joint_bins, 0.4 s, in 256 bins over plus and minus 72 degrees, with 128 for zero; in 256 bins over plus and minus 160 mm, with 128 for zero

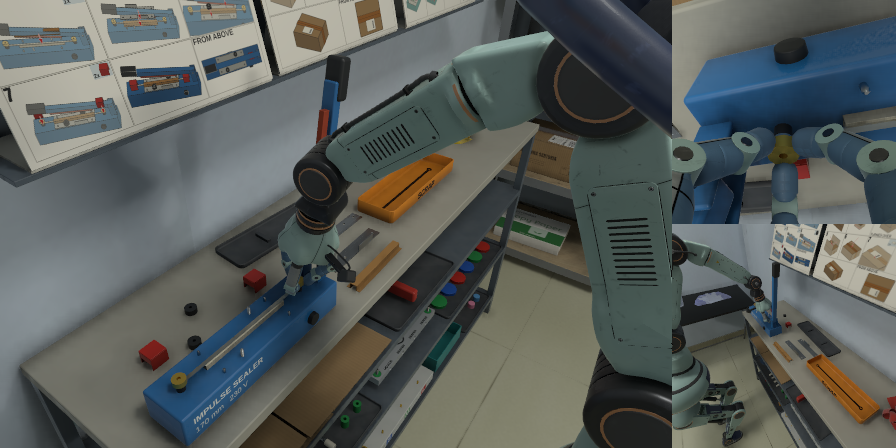R joints -2 6 112 -9 34 -38, 472 0 928, 29 -7 -96, 67 73 15, 15, tips 0 -15 145, 13 7 145, -14 9 146. Torso joints 165. Base. Camera 50 498 1489, 47 -68 -57, -82 -58 1

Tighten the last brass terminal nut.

118 136 115 105 151 222 0 128 131 126 125 126 125 131 126 125 128 128 128 128
